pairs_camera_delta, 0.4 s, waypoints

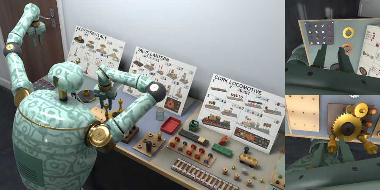R -190 61 1772, -2 80 60, 97 17 -19, 33. L -642 -318 2074, -3 80 60, 75 -38 54, 28. Base. Camera 1299, 2 -80 -60

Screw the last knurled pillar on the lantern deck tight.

R: position x=+0 y=+0 z=+1 rotation rx=-0.2 ry=+4.4 rz=+3.4 grip=-17 | L: position x=+0 y=+0 z=+0
